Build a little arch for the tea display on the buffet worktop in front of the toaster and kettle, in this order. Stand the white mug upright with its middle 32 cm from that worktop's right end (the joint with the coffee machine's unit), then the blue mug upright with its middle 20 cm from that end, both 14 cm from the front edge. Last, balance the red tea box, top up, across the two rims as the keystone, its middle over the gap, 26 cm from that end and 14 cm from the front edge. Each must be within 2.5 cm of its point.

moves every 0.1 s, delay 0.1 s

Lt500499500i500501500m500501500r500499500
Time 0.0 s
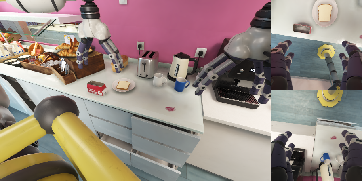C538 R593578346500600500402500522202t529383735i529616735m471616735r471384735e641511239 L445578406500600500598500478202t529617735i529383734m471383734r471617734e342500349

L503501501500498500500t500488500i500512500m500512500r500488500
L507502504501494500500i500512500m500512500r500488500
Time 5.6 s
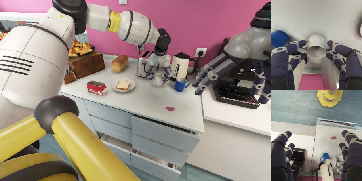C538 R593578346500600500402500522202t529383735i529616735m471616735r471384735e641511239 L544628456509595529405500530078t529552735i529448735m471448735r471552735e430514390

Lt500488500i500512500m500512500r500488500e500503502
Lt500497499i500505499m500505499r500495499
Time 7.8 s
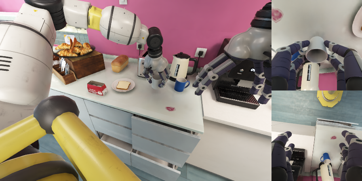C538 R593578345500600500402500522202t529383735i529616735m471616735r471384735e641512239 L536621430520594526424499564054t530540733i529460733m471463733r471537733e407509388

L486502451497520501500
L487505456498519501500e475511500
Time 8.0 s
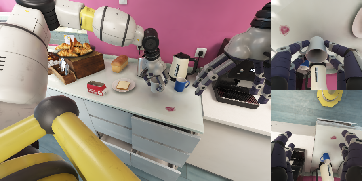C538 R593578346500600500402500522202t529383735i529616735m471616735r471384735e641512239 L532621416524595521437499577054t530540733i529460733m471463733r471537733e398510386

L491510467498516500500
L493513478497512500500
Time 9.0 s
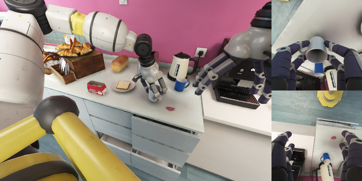C538 R593578346500600500402500522202t529383735i529616735m471616735r471384735e641511239 L529625403527595514454500589054t530540733i529460733m471463733r471537733e392514387

hold
hold
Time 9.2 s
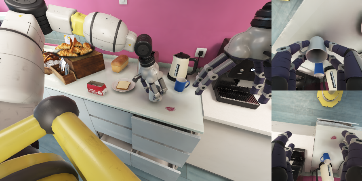C538 R593578346500600500402500522202t529383735i529616735m471616735r471384735e641511239 L529626403527595514454500589054t530540733i529460733m471463733r471537733e392514387

hold
L500504499
L500509500
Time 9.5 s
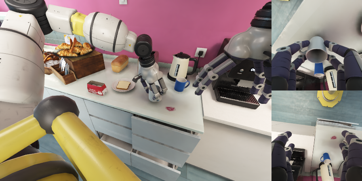C538 R593578346500600500402500522202t529383735i529616735m471616735r471384735e641511239 L529626403527595514454500589054t530540733i529460733m471463733r471537733e392514387

L499511500
L500509500
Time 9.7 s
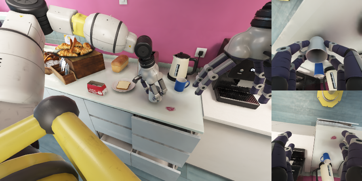C538 R593578346500600500402500522202t529383735i529616735m471616735r471384735e641511239 L529628403527595514454500589054t530540733i529460733m471463733r471537733e393515388

L500506499
L500505500t499489497i501517496m501514497r501485496
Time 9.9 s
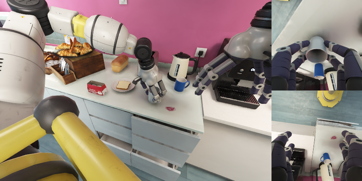C538 R593578345500600500402500522202t529383735i529616735m471616735r471384735e641511239 L529630403527595514454500589054t530540733i529460733m471463733r471537733e393515388

Lt500496499i500506499m500505499r500495499
L499502500t500501500i500499500m500499500r500501500
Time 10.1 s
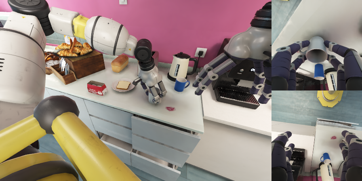C538 R593578346500600500402500522202t529383735i529616735m471616735r471384735e641511239 L529631403527595514454500589054t530540733i529460733m471463733r471537733e393515388

Lt500503500i500497500m500497500r500503500
Lt500505500i500495500m500495500r500505500
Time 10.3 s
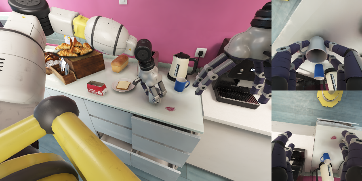C538 R593578346500600500402500522202t529383735i529616735m471616735r471384735e641511239 L529631403527595514454500589056t530541733i529459734m471462733r471538733e393515388

L500502500t499518501i500482501m500481501r500520501
Lt499519501i500482501m500479501r500522501
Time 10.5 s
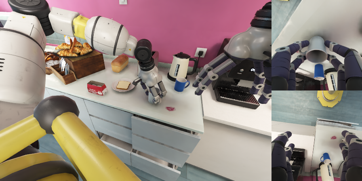C538 R593578346500600500402500522202t529383735i529616735m471616735r471384735e641511239 L529631403527595514454500589061t530543733i529457733m471459733r471541733e394515388

Lt499511501i500489501m500486501r500514501
Lr500504500
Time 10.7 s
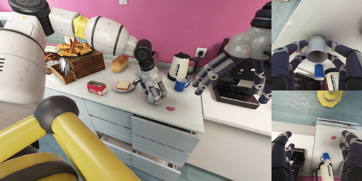C538 R593578346500600500402500522202t529383735i529616735m471616735r471384735e641511239 L529632403527595514454500589092t529559734i529442734m471443734r471558734e394515388

Lt500498500r500499500
hold
hold
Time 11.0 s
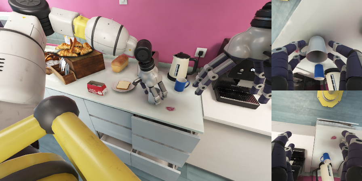C538 R593578346500600500402500522202t529383735i529616735m471616735r471384735e641511239 L529632403527595514454500589092t529559735i529441735m471441734r471559734e394516388

L500486500t500498500i500503500m500503500r500497500e495497498
L500470500t500499500i500501500m500501500r500499500e492494496
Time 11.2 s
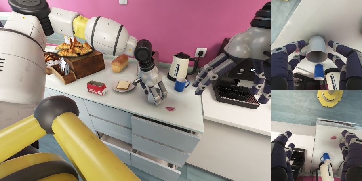C538 R593578345500600500402500522202t529383735i529616735m471616735r471384735e641511239 L529630403527595514454500589091t529558735i529442735m471442734r471558735e393515388

L501456501500501499500e490490493
L503452502500502499500e491489492
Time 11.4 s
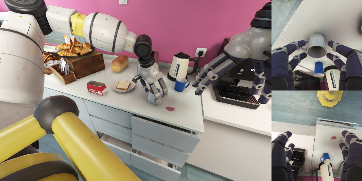C538 R593578346500600500402500522202t529383735i529616735m471616735r471384735e641512239 L529624403528595514455500589089t529558735i529443735m471443734r471558735e392515388

L514459510500506497500e498496497
L527469519499509495500e506503503
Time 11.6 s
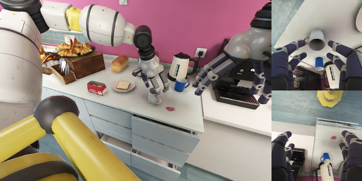C538 R593578346500600500402500522202t529383735i529616735m471616735r471384735e641512239 L530614404530595514456500590090t529558735i529442735m471442734r471558735e390512386

L538482527500511492500e514510509
L541494529500510491500e518515512
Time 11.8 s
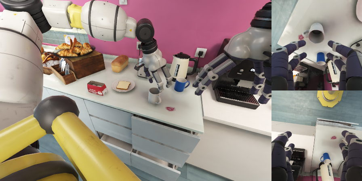C538 R593578346500600500402500522202t529383735i529616735m471616735r471384735e641511239 L537608408534593511464503593090t529558735i529442735m471442734r471558735e391513386

L542500530501510491500e519518513
L544501531502510490500e520520513
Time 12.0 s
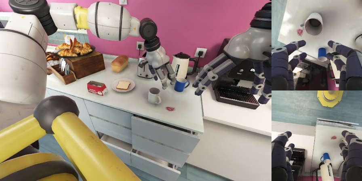C538 R593578346500600500402500522202t529383735i529616735m471616735r471384735e641511239 L545607414540591507471505596090t529558735i529442735m471442734r471558735e395515389

L544502531503510489500e520519512
L543502530503510489500e522511508
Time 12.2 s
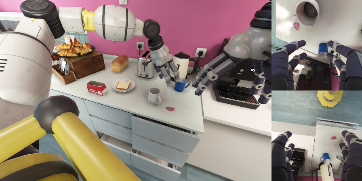C538 R593578346500600500402500522202t529383735i529616735m471616735r471384735e641511239 L555607420546589505479506598090t529558735i529442735m471442734r471558735e400519391

L543501530503510489500e524510507
L543502531504509489500e526509506
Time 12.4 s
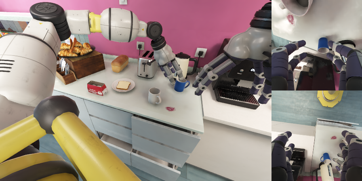C538 R593578346500600500402500522202t529383735i529616735m471616735r471384735e641511239 L564607426552586501488506599090t529558735i529442735m471442734r471558735e406522394

L541505530504508489500e524515507
L539508528504508488500e523515506
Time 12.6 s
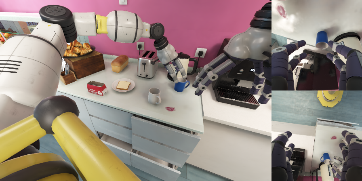C538 R593578346500600500402500522202t529383735i529616735m471616735r471384735e641511239 L573607432557582499495505600090t529558735i529442735m471442734r471558735e412524395

L530514523504506490500
L520518515504504492500e509514505
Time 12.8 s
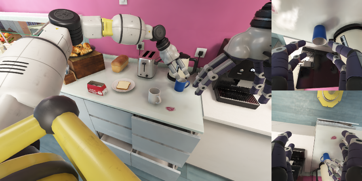C538 R593578346500600500402500522202t529383735i529616735m471616735r471384735e641511239 L581608437563578496503503600090t529558735i529442735m471442734r471558735e419528397

L509513507
hold
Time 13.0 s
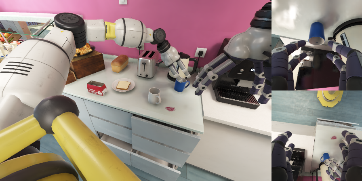C538 R593578346500600500402500522202t529383735i529616735m471616735r471384735e641512239 L584612439565576495506502600090t529558735i529442735m471442734r471558735e422531398

hold
L500500500501499499500
